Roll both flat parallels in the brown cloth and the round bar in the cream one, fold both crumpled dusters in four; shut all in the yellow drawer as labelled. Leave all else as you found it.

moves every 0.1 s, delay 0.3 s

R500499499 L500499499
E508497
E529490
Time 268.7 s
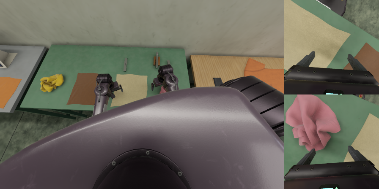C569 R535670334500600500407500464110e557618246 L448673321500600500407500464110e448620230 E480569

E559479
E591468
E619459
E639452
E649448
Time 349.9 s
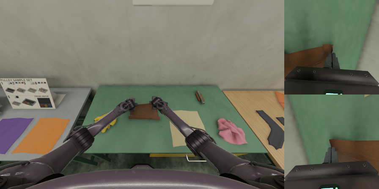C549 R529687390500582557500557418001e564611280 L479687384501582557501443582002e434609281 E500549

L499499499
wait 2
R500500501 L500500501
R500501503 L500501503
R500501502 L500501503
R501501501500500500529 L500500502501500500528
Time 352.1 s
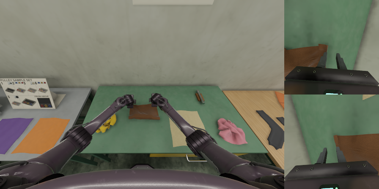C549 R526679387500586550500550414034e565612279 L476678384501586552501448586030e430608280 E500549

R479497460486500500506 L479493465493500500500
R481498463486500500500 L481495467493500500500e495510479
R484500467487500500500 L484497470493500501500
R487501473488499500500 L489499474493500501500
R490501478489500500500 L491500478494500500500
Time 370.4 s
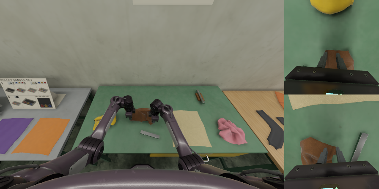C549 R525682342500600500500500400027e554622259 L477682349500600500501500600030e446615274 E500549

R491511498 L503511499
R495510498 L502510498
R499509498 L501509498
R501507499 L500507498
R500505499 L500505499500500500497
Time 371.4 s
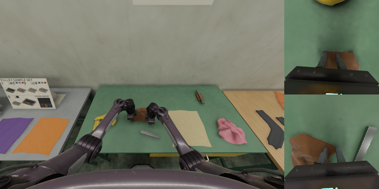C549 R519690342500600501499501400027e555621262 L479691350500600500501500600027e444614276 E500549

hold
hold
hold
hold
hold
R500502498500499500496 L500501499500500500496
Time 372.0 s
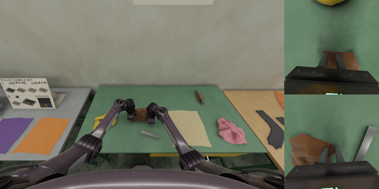C549 R519690342500600500499500400023e555621262 L479691350500600500501500600023e444614276 E500549

hold
hold
R500502498499500500496 L499501498500500500496
hold
hold
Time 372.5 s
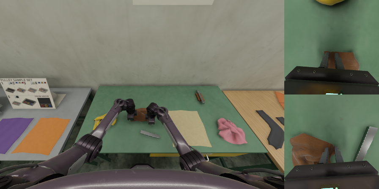C549 R519690342500600501500501400020e556621262 L479691350500600500501500600020e444614276 E500549

R501502497499500500496 L500501498500500500495
hold
hold
R500502497500500500497 L500501499500500500497
hold
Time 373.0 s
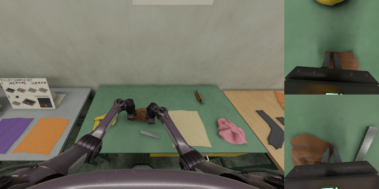C549 R519690342500600501499501400012e556621262 L479691349500600500501500600011e444614276 E500549

hold
R500502498499500500497 L499501498500500500497
hold
L500501499500500500505
L500501499500500500497
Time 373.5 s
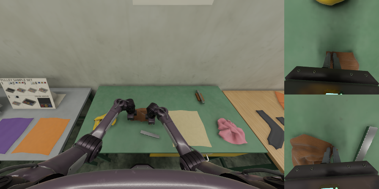C549 R519691342500600501499501400006e556621262 L479691349500600500501500600002e444614276 E500549

R501502498499499500497
hold
hold
hold
hold
hold
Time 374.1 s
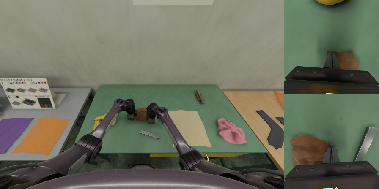C549 R519691342500600500500500400005e555621262 L479691350500600500501500600002e444614276 E500549

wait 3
R503490503504500500500 L499490502504500499500
R506479508508500500500 L498478505508500499500
R507475511509500500500 L498475506509500500500
R507478513509500500500 L498478508509500500500
R509482516509500500500 L498482511509500500500
R511485520508501500500 L498484514508500500500
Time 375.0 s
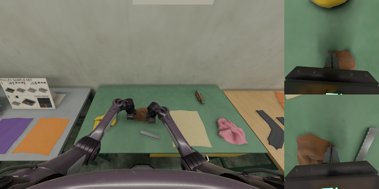C549 R521684345500600510500510400005e558622259 L479684351501600510501490600002e441616272 E500549

R512486524508501500500 L497486517508500500500
R513487526509500500500 L496487519509500500500
R513489526509499499500 L495489520509500500500
R513489526508500499500 L496490520508500499500
R511492525507500500500 L497492520508500499500
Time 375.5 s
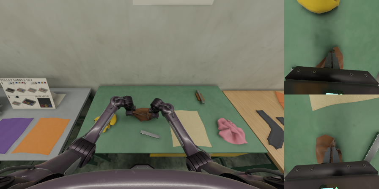C549 R526676355500597524499524403005e565621263 L477676359500597524501476597002e434615272 E500549

R508495524507500500500 L497495520507500500500
R506497523507500500500 L498497519507500500500
R504499521507500500500 L499498518507500500500
R503501519506500500500 L499500518506500500500
R503502519506500500500 L498502518506500500500
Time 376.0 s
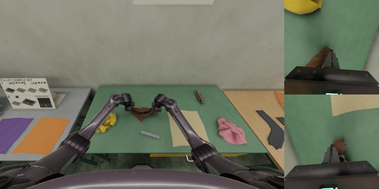C549 R532672371500592539500539408005e571617270 L475672372501592539501461592002e429611277 E500549

R503503520506500500500 L499504517506500499500
R503504519506500500500 L500505517506500499500
R502506518505500500500 L500506518505500500500
R501509518505500500500 L500508517505500500500
R500511517504500501500 L500510517505500500500
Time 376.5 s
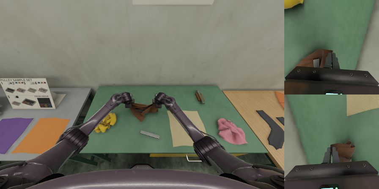C549 R534674382500588548500548412005e573613276 L475674381501588547501453588002e428608281 E500549

R500511515504500500500 L500511516504500500500
R500506508 L500506509
R501501501501500500500 L500500501501500500500
R500498498
L499499497
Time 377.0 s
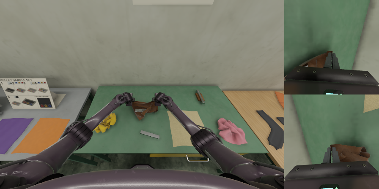C549 R534680392500584554500554416005e569609281 L474680391501584554501446584002e433605286 E500549

hold
hold
hold
R499499500
hold
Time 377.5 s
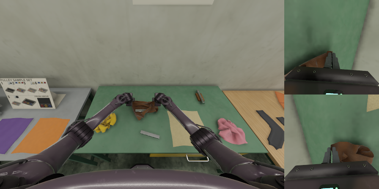C549 R534679392500584555500555416005e570610282 L474679391501584554501446584002e433605286 E500549

hold
hold
hold
R502507496498500500500 L497507496499500500500
R503515493497500500500 L495515494497500500500
R502515493497500500500 L495515493497500500500
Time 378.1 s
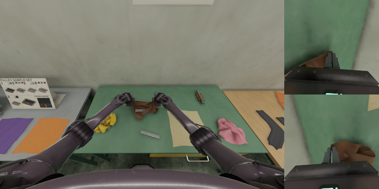C549 R534679392500584555500555416005e569609282 L474679391501584554501446584002e433605286 E500549

R502512494498500500500 L496511494498500500500
R502507496499500500500 L497508495
R501504496499500500530 L498504497499500500533
R501501498 L499501498
R501500499
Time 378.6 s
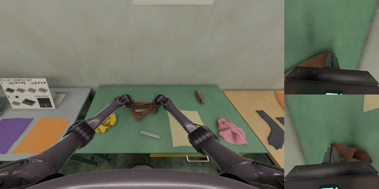C549 R535687390500586551500551414005e568609282 L472687389501586551501449586002e435605286 E500549

L499499498
hold
hold
hold
hold
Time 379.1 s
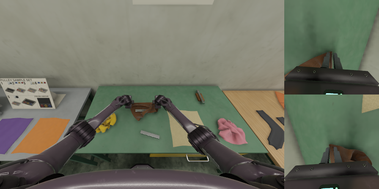C549 R535688390500587550500550413028e567609283 L472687389501587550501450587026e435605286 E500549

R500498497 L500499498
R500490496499500500500 L501491497499500500500
R500480495498500500500 L501483496498500500500
R500475494497500500500e500501498 L502478496497500500500
R500476491496500500503 L503478495496500500503
R498484485495501500500 L506484494495500500500
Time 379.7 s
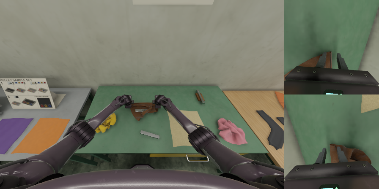C549 R535683389500587549500549413035e569610281 L472684388501587549501451587035e434605285 E500549

R497493479494503501504 L508493493494500500504
R494497471493504501500 L511497491493500500500
R491498463493504501500 L513497488493500501500
R488498455493504501500 L514497486492500501500
R486498450492504500504 L516497485492500500504
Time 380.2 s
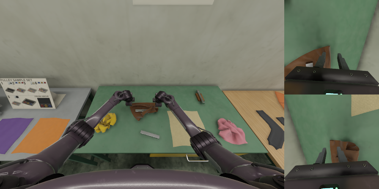C549 R534676381501591541497541409039e569614276 L475678386501591541501459591039e436604287 E500549

R486499448491504500500 L516498485492500500500
R485499448491505501500 L515499485491500500500
R486500450491505501500 L515499486491500500500
R487501453491504501500 L514499488492500500500
R487503456491504501500 L511500489492500500500
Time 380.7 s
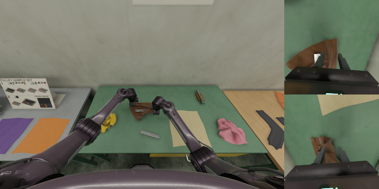C549 R526676353502597525488525404043e566622259 L485677378500597524501476597043e445602290 E500549

R488505459492504501503 L510500489492500500503
R489508461492504501500 L509501490493500500500
R489511462492504501500 L509503490493500500500
R489513463493503502500 L508503491493500500500
R490513465493503502503 L508503491493500500500
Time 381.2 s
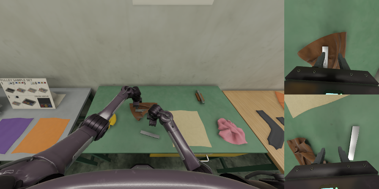C549 R521677331502599511481511403043e560625245 L491678374501599511501489599043e453597294 E500549

R494508478 L505501493
R498503493 L501499496499500501500
hold
hold
hold
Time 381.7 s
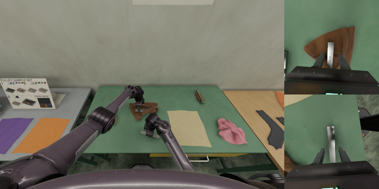C549 R516683316500600500476500403046e558625237 L495680371500600500501500600046e460591298 E500549

hold
hold
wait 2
L498498497
L498498496
hold
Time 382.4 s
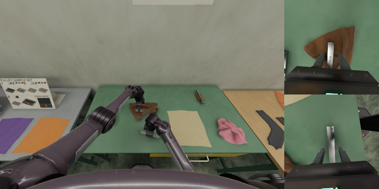C549 R516683316500600500476500403046e558625237 L495680370500600500501500600046e460591298 E500549

hold
hold
R499502499500501500500 L503505497500499499497
R499505500500502500500 L506511495500498499494
R500507500500502500500 L506513495
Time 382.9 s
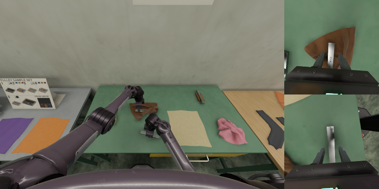C549 R516683316500600500476500403046e558625237 L494680370500600500501500600046e459592297 E500549

R500507499500502500500 L503512496e511494501
R499508499 L502510497e510495500
R499509499 L500509497
R499508499 L499506497
R500506499 L498504497
